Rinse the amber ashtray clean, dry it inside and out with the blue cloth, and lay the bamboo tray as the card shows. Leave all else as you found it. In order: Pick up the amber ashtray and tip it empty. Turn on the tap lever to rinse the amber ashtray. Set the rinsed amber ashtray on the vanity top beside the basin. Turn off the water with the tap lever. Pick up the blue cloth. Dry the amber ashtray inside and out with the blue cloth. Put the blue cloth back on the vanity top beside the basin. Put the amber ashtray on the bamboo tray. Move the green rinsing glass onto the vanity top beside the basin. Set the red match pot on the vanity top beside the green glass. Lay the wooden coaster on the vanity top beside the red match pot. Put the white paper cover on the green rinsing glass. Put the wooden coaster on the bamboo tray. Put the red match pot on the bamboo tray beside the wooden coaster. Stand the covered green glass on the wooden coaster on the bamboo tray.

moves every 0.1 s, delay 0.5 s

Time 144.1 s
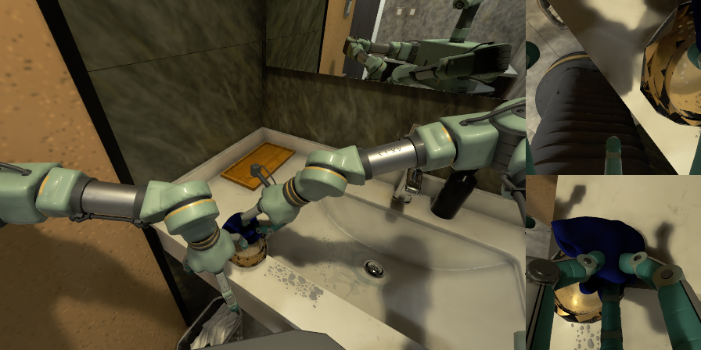C537 R493607350440577522574542553008t500484646i508506648m491502645e593536324 L477622326510599514558483580141t500579646i568461647m432461646e404548305 E490536

R499502498 L501495500t500498501
L502491502
L503488504
L504488507
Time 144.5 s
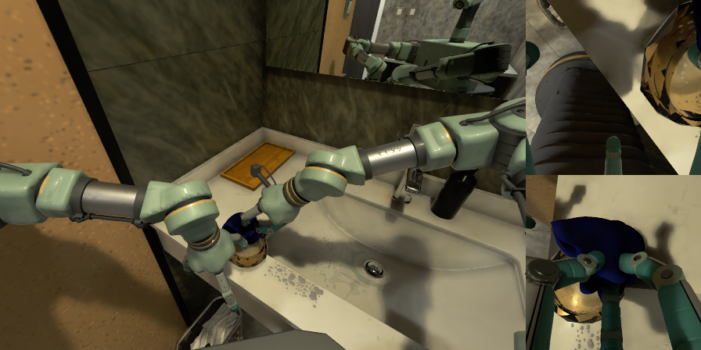C537 R493607350440577522574542553008t500484646i508506648m491502645e593536324 L477622326510599514558483580141t500579646i568461647m432461646e404548305 E490536

R499501498 L504492509t500500499
L503498508t500501499
L502504504
L501507501t500504499
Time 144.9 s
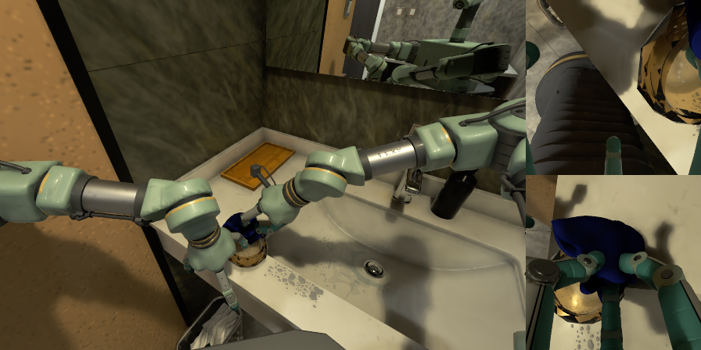C537 R493607350440577522574542553008t500484646i508506648m491502645e593536324 L478621326510599514558483580140t500577647i568461647m432461646e405547305 E490536

L501509499t500505499
L500508499t500506498
L500507499500499500500
Lt500505498
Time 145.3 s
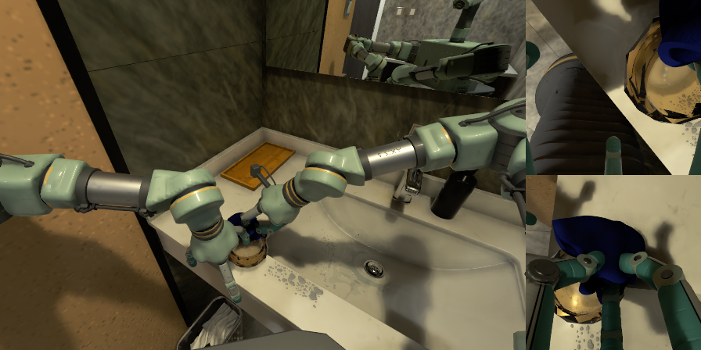C537 R493607350440577522574542553008t500484646i508506648m491502645e593536324 L479619329510599513558484580138t500574647i568461647m432461646e406546305 E490536

hold
Lt500504499
Lt500504499
hold
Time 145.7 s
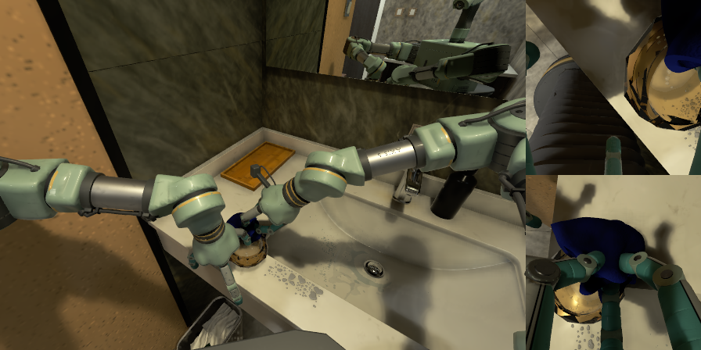C536 R493607350440577522574542553008t500484646i508506648m491502645e592536325 L479622329510598514558483580140t500577647i568461647m432461646e407548306 E490536

hold
L499500498
L499498496
R499501499 L498495491499499501500t500504500
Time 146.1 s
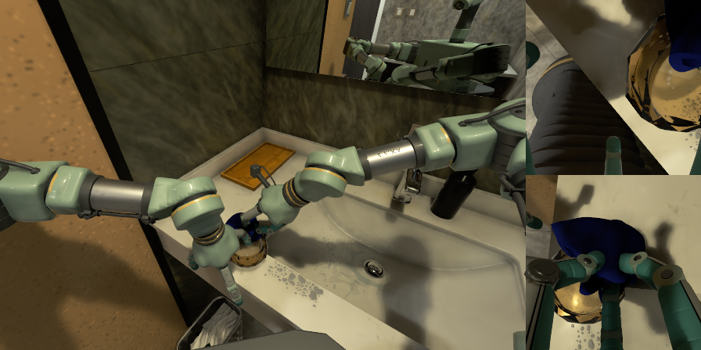C536 R493607350440577522574542553008t500484646i508506648m491502645e592536325 L479622329511598515557482580140t500578646i568461647m432461646e406549306 E490536

L497491486500498500500
L497485481502498498500
L497482478505497496500
L497483476508496494500t500497500
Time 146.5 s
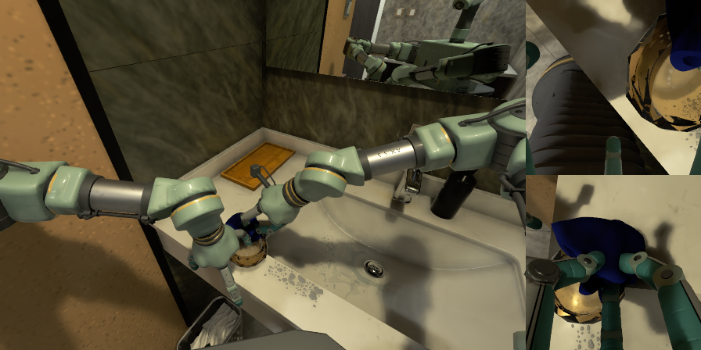C536 R493607350440577522574542553008t500484646i508506648m491502645e592536325 L479622328511598515557482580141t500579646i568461647m432461646e406549306 E490536

R499501498 L496488475510496494500
R499501497 L496496476510496494500
R499500495 L496502478509496494500t500499500
R498500491499502498500 L497507484506497496500
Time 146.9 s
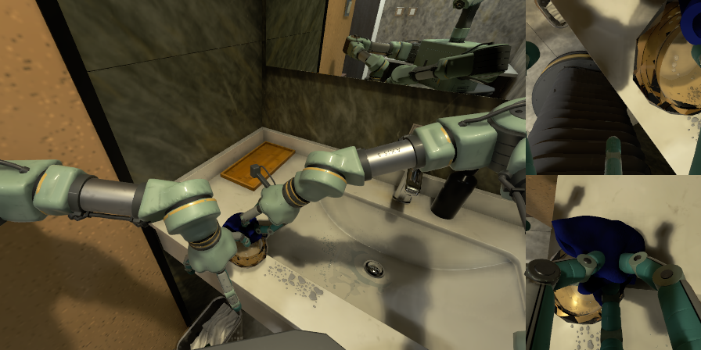C537 R493607350440577522574542553008t500484646i508506648m491502645e592536324 L479618323512598517555480581142t500582646i568461647m432461646e404547304 E490536

R498501488498504496500 L498509490
R496502486496507493500 L499508496
R495503485495510491500 L500506498
R494504485494512489500 L500504499
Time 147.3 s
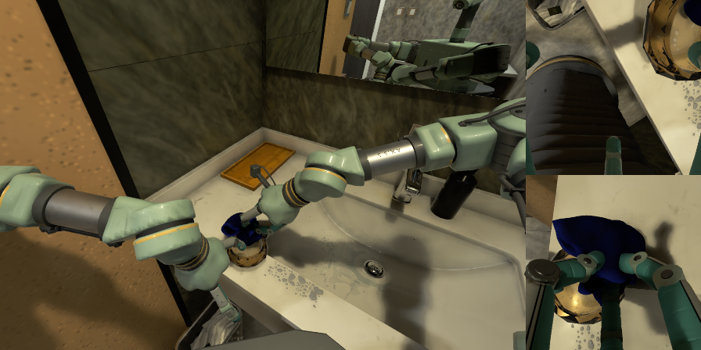C537 R493607350440577522574542553008t500484646i508506648m491502645e592536324 L478616316517594528550467580141t500578646i568461647m432461646e399547301 E490536

R494504486494512489500 Lt500498501
R495504489495510490500
R497504492496508492500
Lt500496502
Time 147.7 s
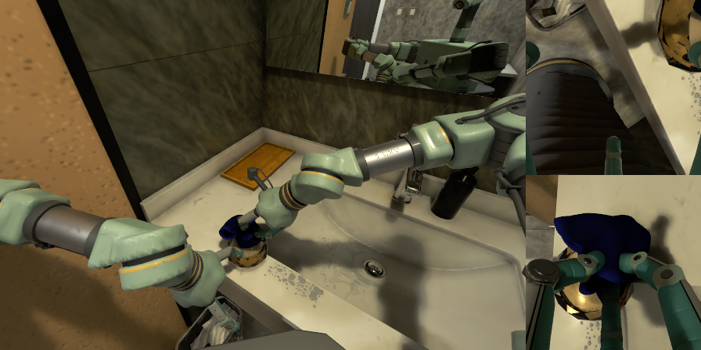C537 R492608346446581523579539547007t500484646i508506648m491502645e589534325 L477619314519593531548464580141t500580646i568461647m432461646e398550301 E490536

R499501498
Lt500495502
hold
hold
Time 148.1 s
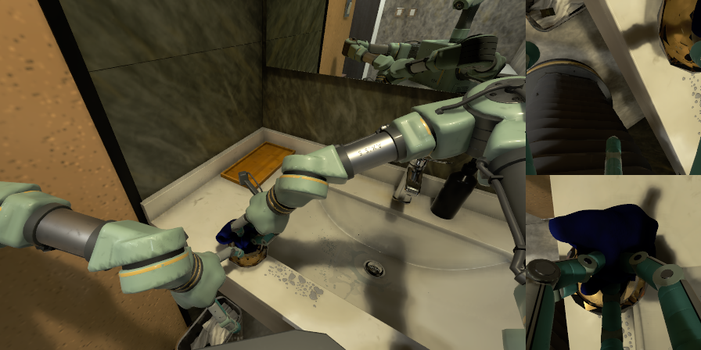C536 R491609343458588524588532535007t500485645i509506648m491503645e581530328 L478619315519593532548463580142t500580646i568461647m432461646e398551302 E490536

R502501501500496500500e501498499 Lt500495501
R505502502500491500500e506499498
R509501501500486499500e511499496 Lt500494501
R510500499500484499500e513501496 Lt500494502
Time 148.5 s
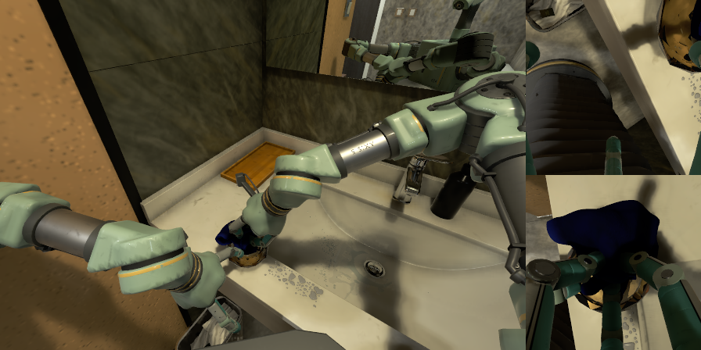C536 R491609342460589524589531533007t500485645i509506648m491503645e579530328 L478619315519593532548462579141t500580646i568461647m432461646e398551301 E490536

R510499496500483499500e513501496
R508498493500483500500e512501496
R504498490500483500500m538481463
R499499488500484500500 Lt500494502
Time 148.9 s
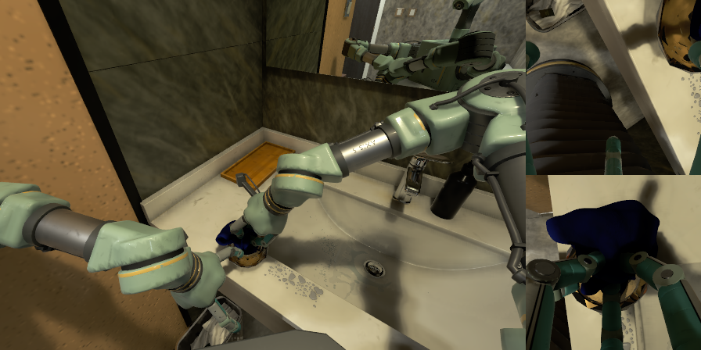C536 R492610343459589521586531540007t500485645i509506648m491502645e581529327 L478619315519593532548462579141t500579646i568461647m432461646e398551301 E490536

R493499489500487500500t500527483i465478467m534484471
R489499491500491500500t500522488i471481475m528487479
R487500494t500516492i478485483m522491486
R486500498500496500500t500519490i475483480m525489483
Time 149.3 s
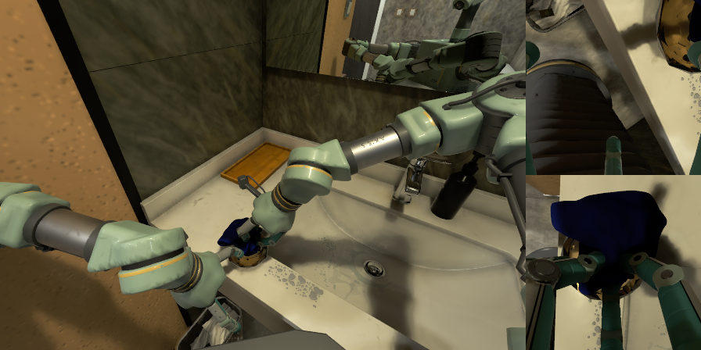C537 R495610341456589513577531556007t500485645i508506647m491502645e585529326 L478619315520593532548462579141t500579646i568461647m432461646e398551301 E490536

R487501503500497500500t500522488i471481476m529487479
R488501507t500517491i477485482m523491485
R492502510500504500500t500516492i479485484m521491487 Lt500493502
R495501512500511500500
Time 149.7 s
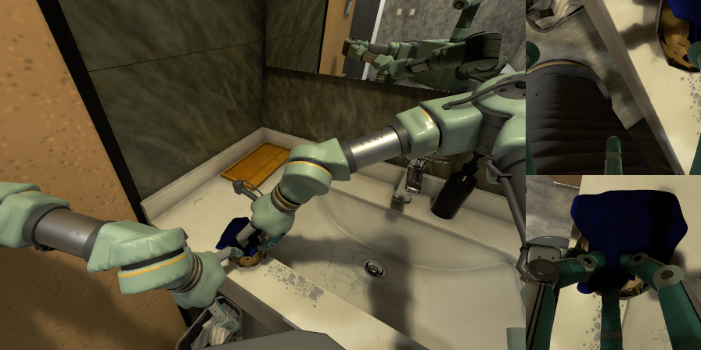C537 R492610338455589507570531564008t500484646i508507648m490502646e583529326 L478619315520593532548462579141t500578646i568461647m432461646e398551301 E490536

R500500512500516500500t500518491i477484482m524490485
R503499513500519500500t500521489i473482478m527488481
R507500511500519500500t500524486i469480473m530486476 L499502498
R511500509501520500500t500527484i466479468m533484472e502496498
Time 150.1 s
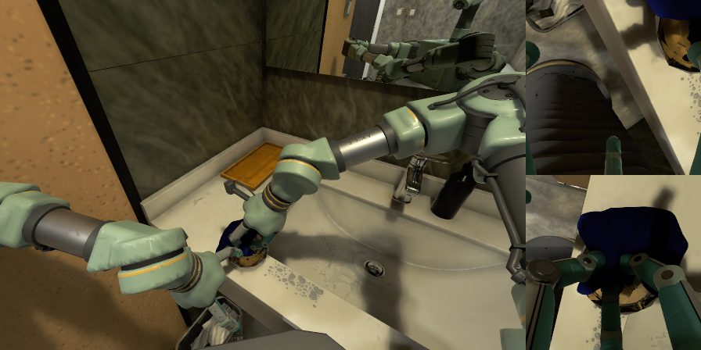C537 R488610339455589506569531565009t500484646i508507648m490502646e579530328 L478619315520593532548462579141t500578646i568461647m432461646e398551301 E490536

R514500505501520500500t500530481i463478463m536483467
R515499502501521500500t500532478i461476458m538481463
R514499497500521499500 Lt500492503
R512499493500521499500 Lt500491503
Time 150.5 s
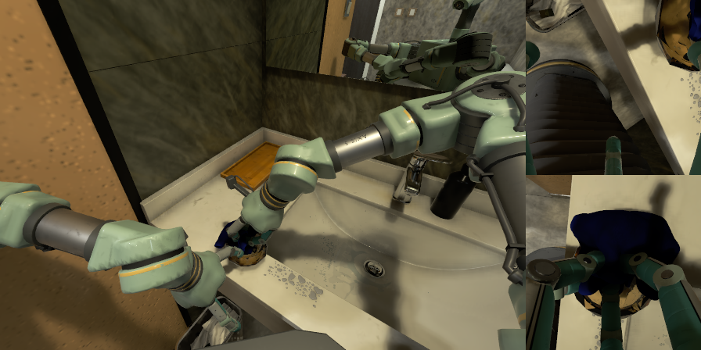C536 R489610343456589514580531552008t500484646i508506648m490502646e578530328 L478619315519593533547462580141t500579646i568461647m432461646e398551301 E490536

R509499489500521499500
R505499486500521500500
R500500485500521500500
R496500485500521500500 Lt500490502
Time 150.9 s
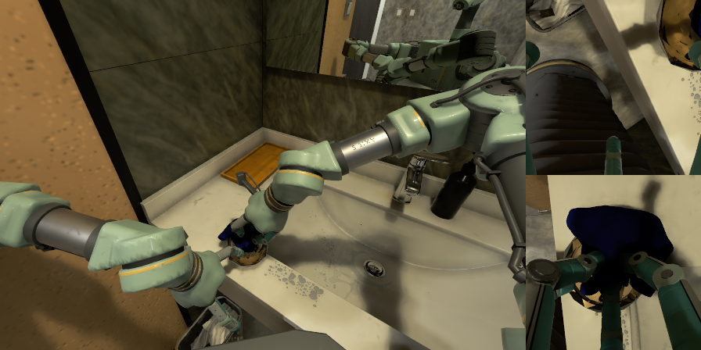C536 R493609344460589524589531534007t500484645i509505648m491502645e580528327 L478619315519593532548462580141t500579646i568461647m432461646e398551302 E490536

R491500488500520500500
R487499491500519500500t500531479
R485500496500515500500e468497505
R485501500500510499500e472497504
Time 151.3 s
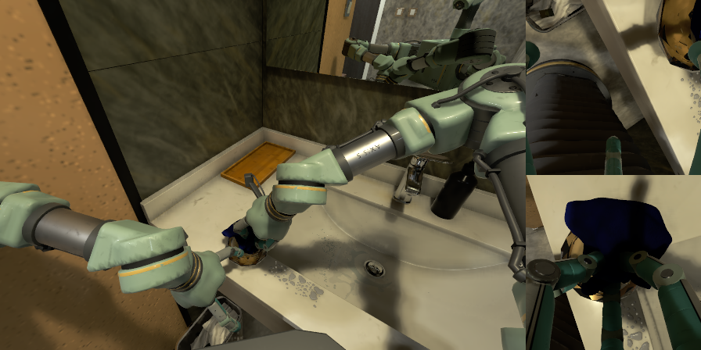C537 R495609340466589532594531513007t500485645i510505648m492503645e578527327 L478619315519593532548462579141t500579647i568461647m432461646e398551301 E490536

R487501505500506499500e482500504
R490501509500504500500e488504503
R494501512500503500500
R497500514 Lt500493502
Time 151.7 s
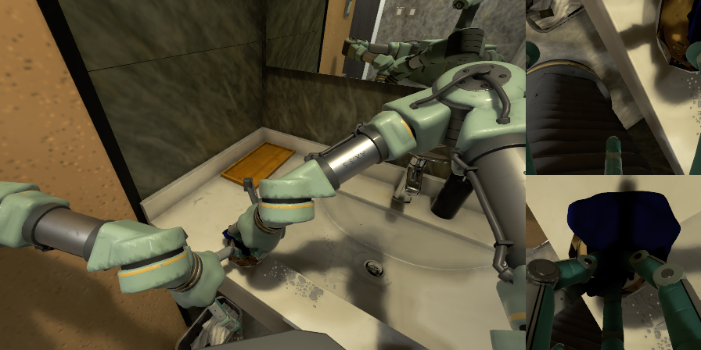C537 R491610337474589538595531493007t500485645i510505648m493503645e568527329 L478619315519593533548462579140t500577647i568461647m432461646e398550301 E490536

R502500514500498500500
R506499513501493500500 Lt500493502
R511499510501489500500 Lt500492503
R514499508501487500500
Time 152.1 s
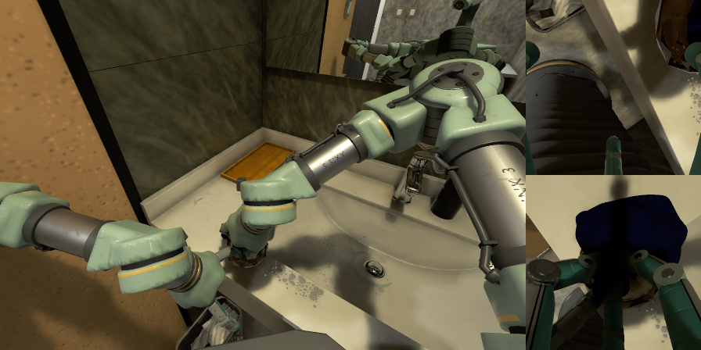C537 R488610340477589539595530488007t500485645i510505648m493504645e563527330 L478619315519593533547462579139t500577647i568461647m432461646e398551301 E490536

R516499504500486500500
R516499500500486500500
R515499495500487500500
R512498492500487500500 Lt500490502
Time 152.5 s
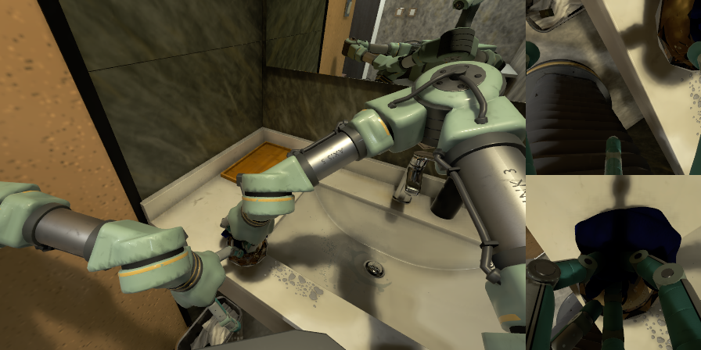C536 R489610343475589538595530493007t500485645i510505648m493504645e567527330 L478619315519593532547462579141t500579646i568461647m432461646e398551301 E490536

R508495493 Lt500489502
R504490496
R501481500
R498471503500498500500e502480492
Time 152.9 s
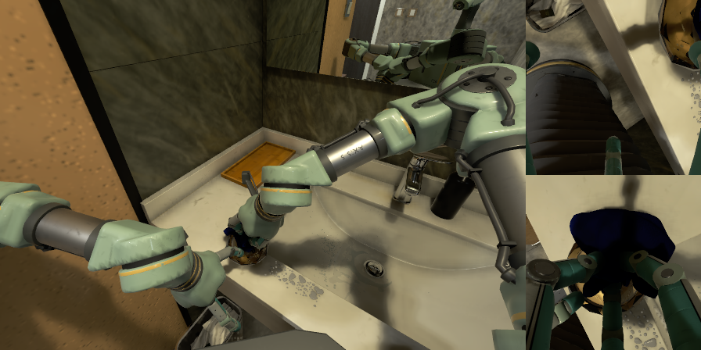C536 R493609344468589534595531508007t500485645i510505648m492503645e575528329 L478619315519593532547462580141t500580647i568461647m432461646e398551301 E490536

R495463507500496500500t500527483i464479466m532483471 Lt500490503
R493459510500493500500t500521488i469482475m527486479
R492457513500490500500t500515493i476486483m520490487
R492458515500488500500i477486483 Lt500493502
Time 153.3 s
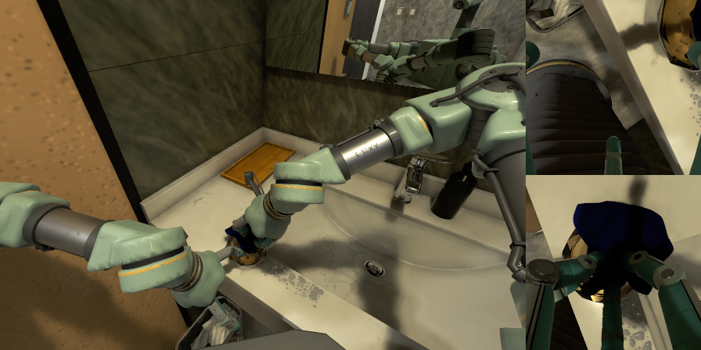C537 R494607342466589531594531515007t500485645i509506648m492503645e578526327 L478619315519593532547462579140t500578646i568461647m432461646e398551301 E490536

R492464513500488500500m520490487 Lt500494502
R494473510500490500500
R496484505 Lt500495501
Ri477486483
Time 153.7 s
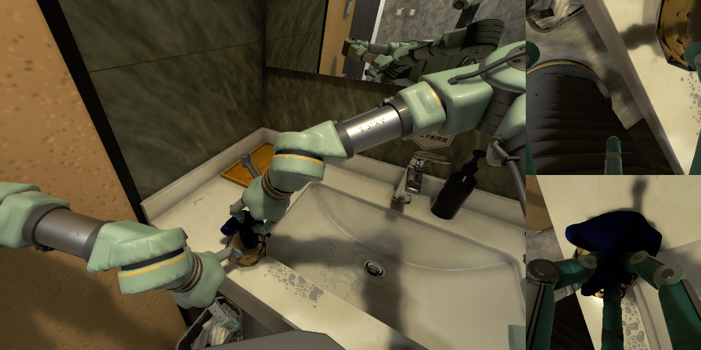C537 R493595345464589529593530521008t500484646i510506648m492503646e579519324 L478619315519593533547462579139t500575647i568461647m432461646e398551301 E490536

hold
Lt500495502
hold
hold
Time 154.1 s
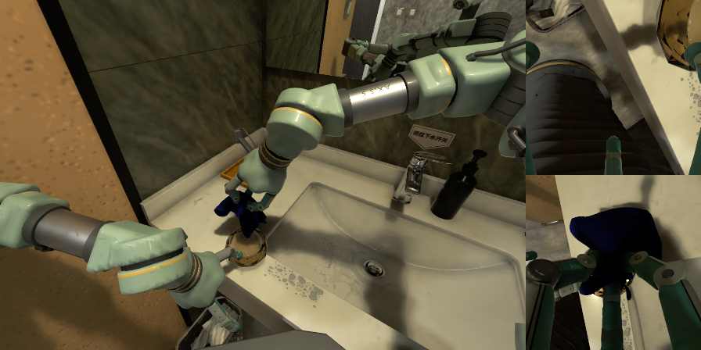C537 R490586349461589525590531531009t500484646i509506648m491503646e580516322 L478619315520592533547462579139t500576647i568461647m432461646e398551301 E490536

hold
Lt500493502
hold
hold
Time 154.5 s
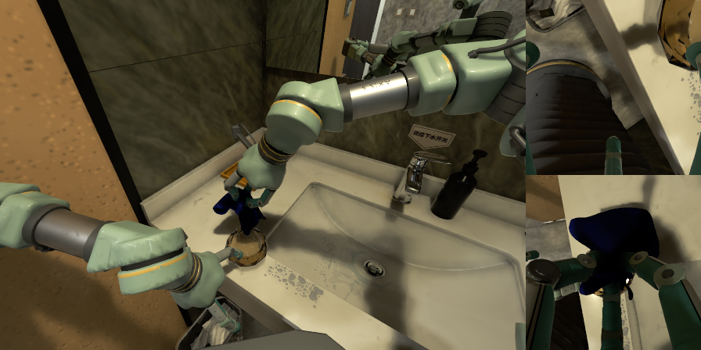C537 R490585349461589524590531532009t500484646i509506648m491503646e580516322 L478619315519593532547462579141t500578647i568461647m432461646e398551301 E490536

Lt500492502
hold
hold
hold
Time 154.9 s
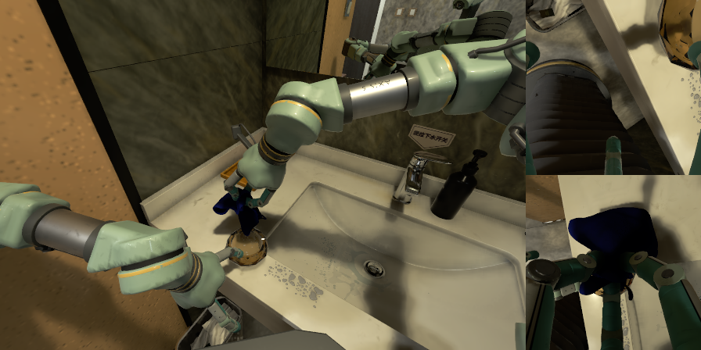C537 R490585349461589524590531532009t500484646i509506648m491503646e580516322 L478619315519593532547462580141t500579647i568461647m432461646e398551301 E490536

Lt500493501
hold
hold
hold
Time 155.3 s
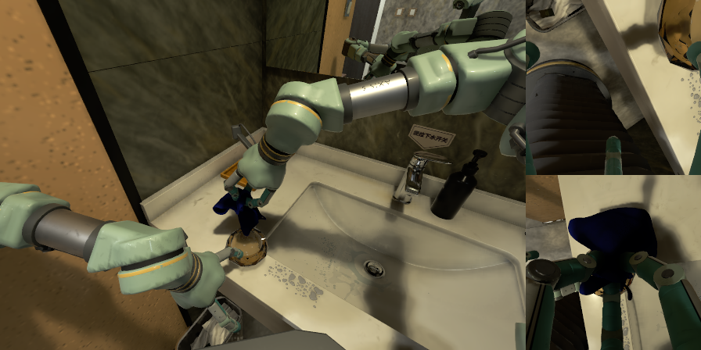C537 R490585349461589524590531532009t500484646i509506648m491503646e580516322 L478619315519593532547462579140t500578647i568461647m432461646e398551301 E490536

Lt500494502
hold
hold
Lt500494502
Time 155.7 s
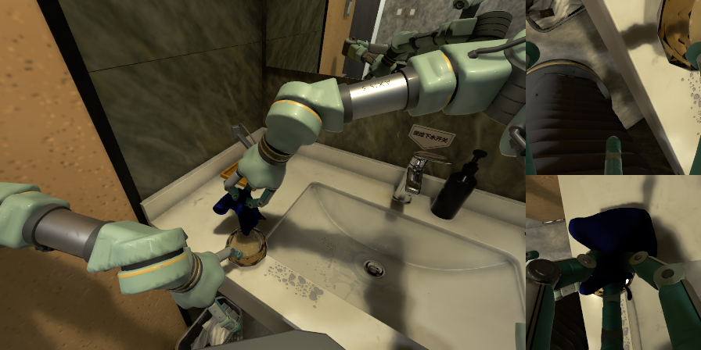C537 R490585349461589524590531532009t500484646i509506648m491503646e580516322 L478619314519593532547462580140t500577646i568461647m432461646e398551301 E490536

hold
R501501498498499501500
R502504497496498502500
R503511494491497504500
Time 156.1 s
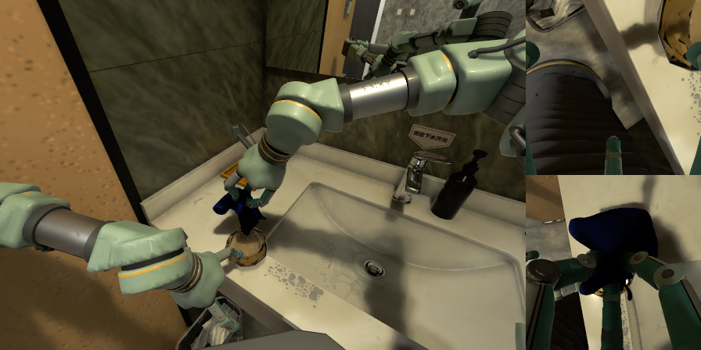C537 R490585349461589524590531532009t500484646i509506648m491503646e580516322 L478619314519593532547462580140t500578646i568461647m432461646e398551301 E490536

R505517491486495506500
R506521488482494507500
R506523487480493508500
R505524488483494508500 Lt500494503
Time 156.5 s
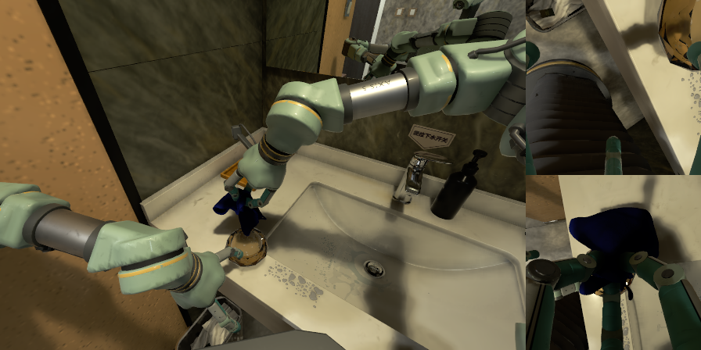C537 R490586349460589523589532532009t500484646i509506648m491503646e581517322 L478619315519593532547462580140t500578646i568461647m432461646e398551301 E490536

R504525490486495506500
R503524494491497504500
R501523496 Lt500492502
R500521500
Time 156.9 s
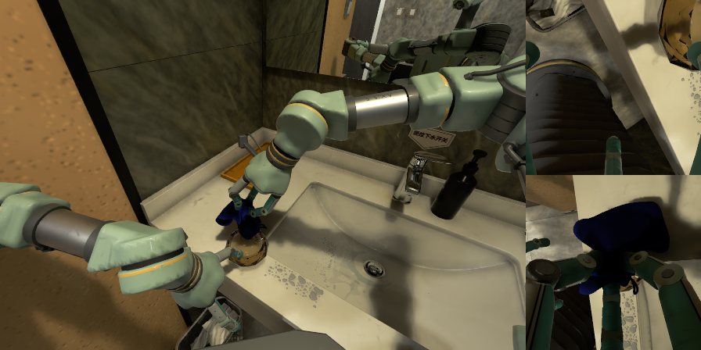C537 R492592345454588505585543531009t500483646i509506648m491503646e586526324 L478619315519593532548462580140t500578646i568461647m432461646e398551301 E490536

R500519501 Lt500492502
R500517503 Lt500492502
R499515504
R499512504 Lt500491502
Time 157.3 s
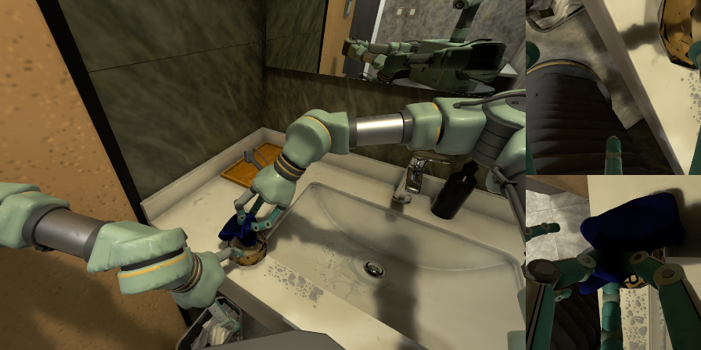C537 R493600343449585491581551528009t500483647i509506648m491503646e588536326 L478619314519593532547462580141t500579647i568461647m432461646e398551301 E490536

R499509503
hold
hold
Rt500518491i475486482m522490485
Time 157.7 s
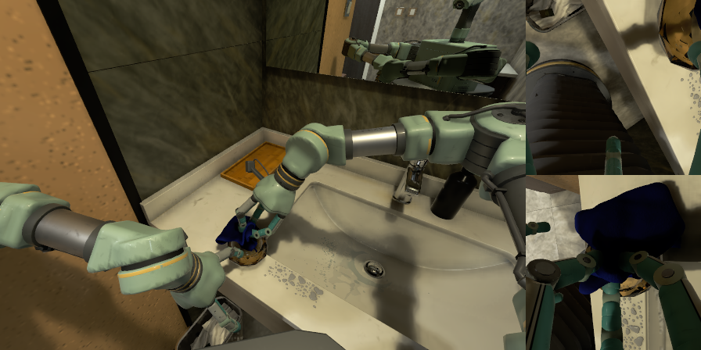C537 R493606344449585491581552528009t500483647i509506648m491502646e588540327 L478619315519593532547462579141t500579647i568461647m432461646e398551301 E490536

Rt500521488i471484478m526488481 Lt500491502
Rt500525485i468481473m529486476
Rt500528483i465480468m533484472
Rt500530480i462478463m535483467
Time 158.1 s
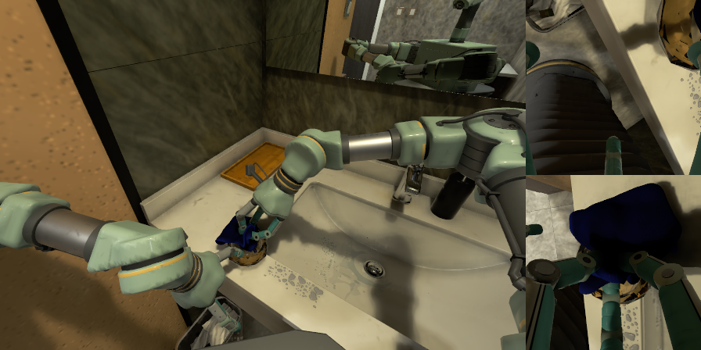C537 R492609345449585491581552528009t500483647i509505648m491502646e587542328 L478619315519593532547462580141t500579646i568461647m432461646e398551301 E490536

Rt500533478i460477459m538481463 Lt500490502
hold
Rt500532478
hold
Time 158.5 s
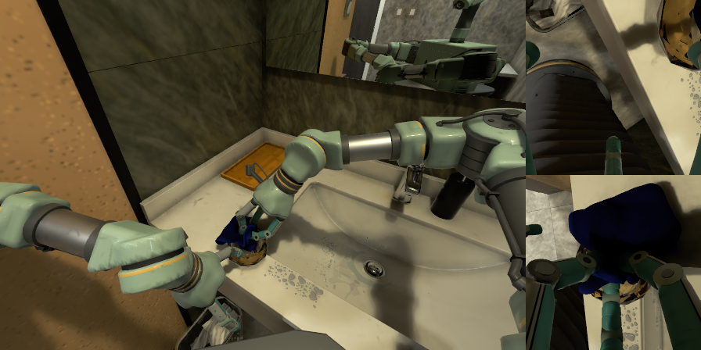C537 R492609345449585491581552528008t500484646i509505647m491502646e587542328 L478619315519593532547462580141t500579646i568461647m432461646e398551301 E490536

Rt500529480i463479463m535483467 Lt500490503
Rt500514491i480489483m518493485
R499498499t500493499i507504497m492507499
R499497499t500484501i519511500m480514501
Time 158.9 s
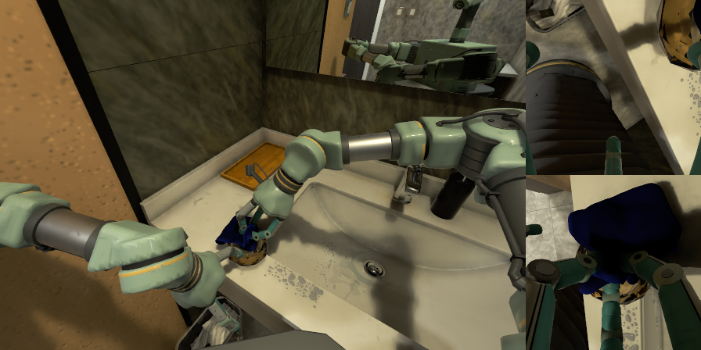C537 R492609345449585491581552528008t500484646i509505647m492502646e587542328 L478619315519593532547462580140t500578646i568461647m432461646e398551301 E490536

Rt500482502i521512500m478516502
Rt500484501i520511501m482512502
R501497500t500494501i515510501m493504501
R503496500t500501500i511508501m499500500 Lt500490503
